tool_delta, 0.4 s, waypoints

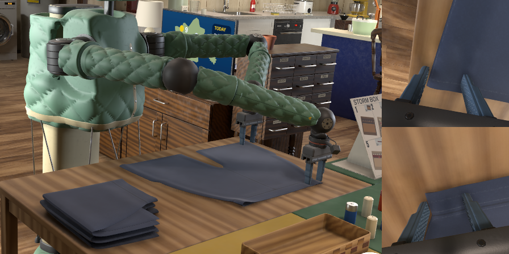R 469 678 1888, -1 100 0, -76 -1 -65, 52. L 278 678 2295, 0 100 0, -75 0 -66, 51. Base. Camera 694, 2 27 96, 100 -7 0

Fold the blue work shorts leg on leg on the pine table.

R500500502501500500500 L500500502500500500500 B500500500
